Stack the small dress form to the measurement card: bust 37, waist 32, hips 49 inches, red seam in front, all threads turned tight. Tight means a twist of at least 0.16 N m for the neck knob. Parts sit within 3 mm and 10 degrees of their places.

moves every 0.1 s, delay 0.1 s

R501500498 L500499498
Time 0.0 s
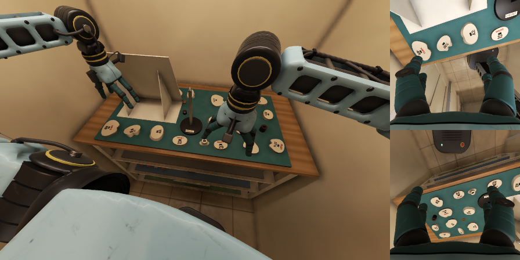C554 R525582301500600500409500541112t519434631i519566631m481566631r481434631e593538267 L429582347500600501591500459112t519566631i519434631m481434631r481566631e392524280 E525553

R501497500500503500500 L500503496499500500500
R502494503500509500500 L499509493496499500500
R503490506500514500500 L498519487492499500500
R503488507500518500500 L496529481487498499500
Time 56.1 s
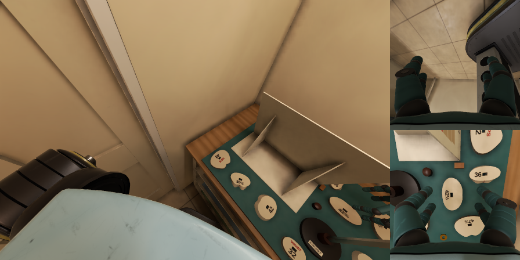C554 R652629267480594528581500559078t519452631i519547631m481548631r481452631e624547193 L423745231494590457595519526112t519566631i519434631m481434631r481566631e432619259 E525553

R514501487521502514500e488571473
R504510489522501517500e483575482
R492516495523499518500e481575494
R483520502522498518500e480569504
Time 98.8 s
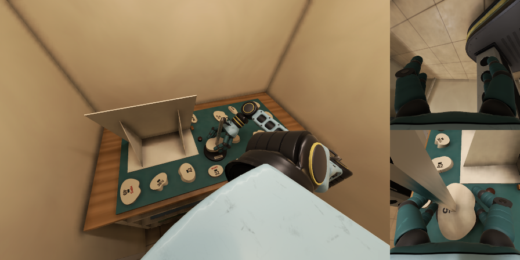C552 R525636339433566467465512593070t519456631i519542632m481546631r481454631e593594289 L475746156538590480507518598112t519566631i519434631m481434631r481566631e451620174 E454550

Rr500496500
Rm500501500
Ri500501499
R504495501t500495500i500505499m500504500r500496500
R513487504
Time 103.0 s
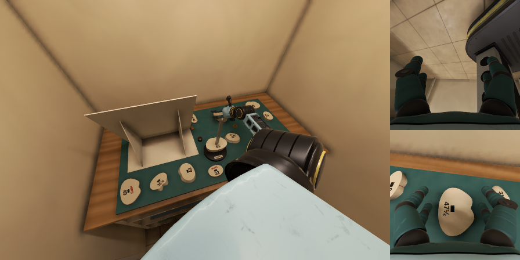C552 R542646406465561571589500545095t519444631i519556631m481555631r481445631e582604294 L475746156538590480507518598112t519566631i519434631m481434631r481566631e452620174 E454550

Rt500511500i500488500m500488500r500511500
R500503499t500511500i500489500m500489500r500511500
Rt500511500i500488500m500503500r500499500
Rt500511500i500488500
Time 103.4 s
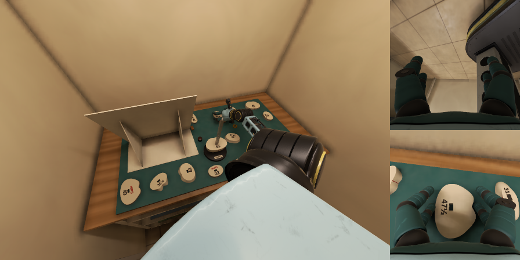C552 R542649406465561570589500545071t519456631i519544631m481547631r481453631e581605294 L475746156538590480507518598112t519566631i519434631m481434631r481566631e452620174 E454550

Rt500511500i500488500
Rt500501499i500497499m500491500r500508500
Rt500503499i500493499m500484500r500515500
R499497499t500503499i500494499m500484500r500515500
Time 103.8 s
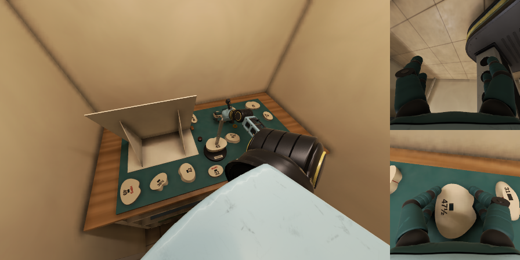C552 R542650406465562570589500545048t519467631i519532631m481547631r481453631e581605294 L475746156538590480507518598112t519566631i519434631m481434631r481566631e452620174 E454550

R499495499
R500491499
R500489499
R500486500
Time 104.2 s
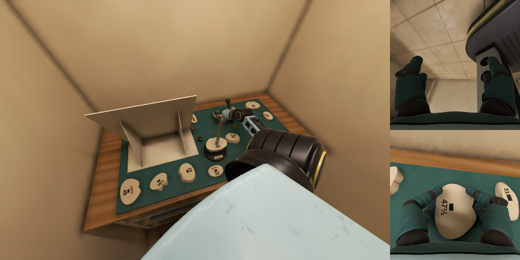C552 R542648405465562570589500545039t519471630i519526630m481546631r481454631e582605294 L475746156538590480507519598112t519566631i519434631m481434631r481566631e452620174 E454550

R500486500
hold
R500494499
R499497499
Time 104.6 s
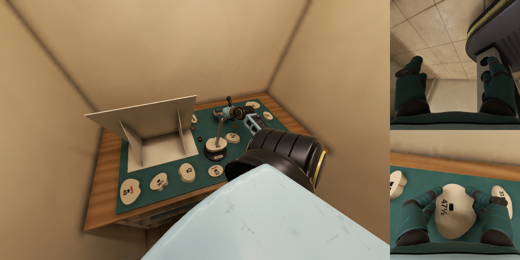C552 R542645406465562570589500545039t519471630i519526630m481546631r481454631e582604294 L475746156538590480507518598112t519566631i519434631m481434631r481566631e452620174 E454550

hold
hold
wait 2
R500497499
R500487499500499500500
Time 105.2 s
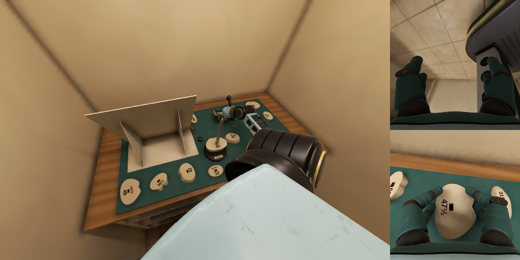C552 R541644406465562570589500545039t519471630i519526630m481546631r481454631e582604294 L475746156538590480507518598112t519566631i519434631m481434631r481566631e452620174 E454550

R500473499500498500500
R499457497500496500500e514486504
R498445495500494500500
R497436492500492500500
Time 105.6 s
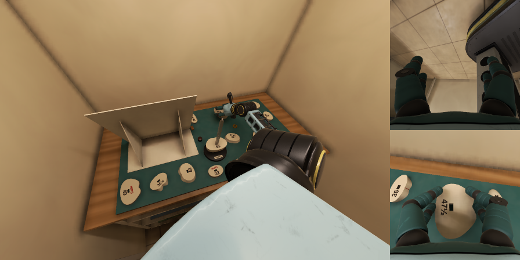C552 R542637405463561570589500546039t519471630i519526630m481546631r481454631e584602294 L475746156538590480507519598112t519566631i519434631m481434631r481566631e452620174 E454550

R496432490500490500500
R495430487500489500500
R495431484500487500500
R494431480500486500500
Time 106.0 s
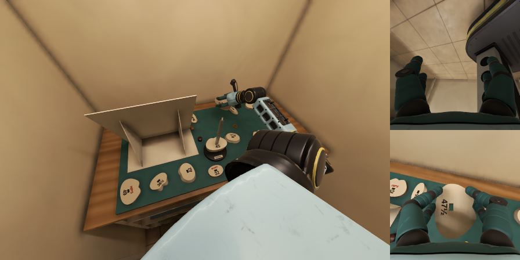C552 R540614402456562565583500556039t519471630i519526630m481546631r481454631e590595296 L475746156538590480507519598112t519566631i519434631m481434631r481566631e451620174 E454550

R493433476500484500500e509483509
R492435472500482500500e508484509
R491438468500480500500
R489442463500478500500
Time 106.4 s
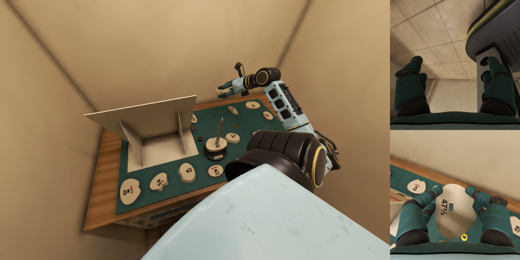C552 R539595396447562558574500567039t519471630i519526630m481546631r481454631e592591298 L475746156538590480507519598112t519566631i519434631m481434631r481566631e451620174 E454550

R488447459500477500500
R488455456500475500500
R488463454500475500500
R488472454500474500500
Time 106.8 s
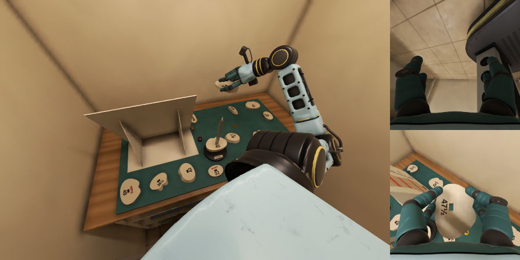C552 R535578383435562544556500583039t519471630i519526630m481546631r481454631e593588301 L475746156538590480507519598112t519566631i519434631m481434631r481566631e451620174 E454550

R488480454500474500500
R488488454499474500500
R488495454499474500500e500502497
R488503455499474501500
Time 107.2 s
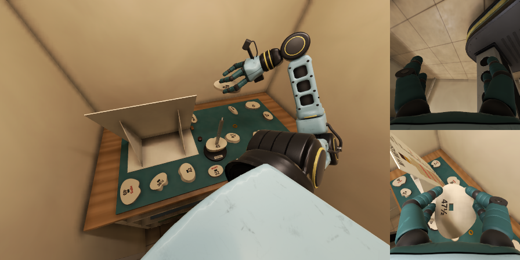C552 R531570366425562522528499596039t519471630i519526630m481546631r481454631e593588302 L475746156538590480507518598112t519566631i519434631m481434631r481566631e451620174 E454550

R488509456499474501500
R489516457499474501500
R489521459499474500500
R491524464500476500500
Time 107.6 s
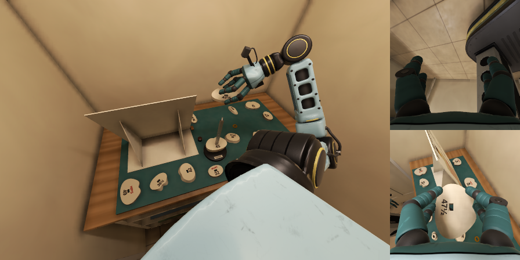C552 R528574352421562500500500600039t519471630i519526630m481546631r481454631e592591299 L475746156538590480507518598112t519566631i519434631m481434631r481566631e452620174 E454550

R492525470500478500500e503503489
R494522479500481500500e506497491 Le498500498
R496518486499485500500e508492495
hold
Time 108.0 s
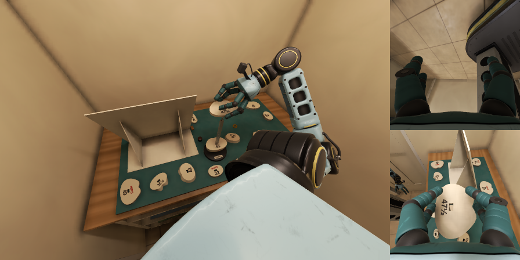C552 R525581343424562482477500597039t519471630i519526630m481546631r481454631e593591296 L475746156538590480507519598112t519566631i519434631m481434631r481566631e451620174 E454550

hold
hold
hold
hold
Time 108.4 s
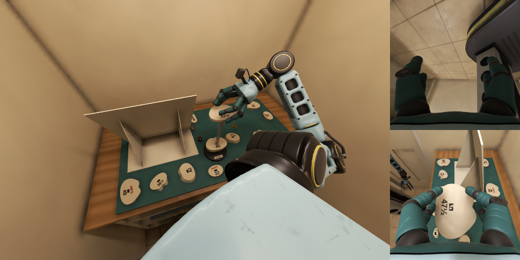C552 R525583341425562477471501596039t519471630i519526630m481546631r481454631e594590296 L475746156538590480507518598112t519566631i519434631m481434631r481566631e451620174 E454550

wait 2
R500501498500499500500
hold
R500502497
R499503498
R499503499
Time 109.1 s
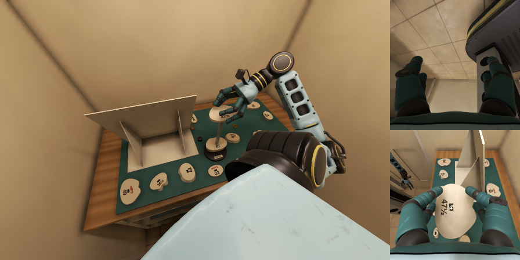C552 R525584341425562476470501596039t519471630i519526630m481546631r481454631e594590296 L475746156538590480507518598112t519566631i519434631m481434631r481566631e451620174 E454550

R499504499
R499506499
R500509499
R500511499
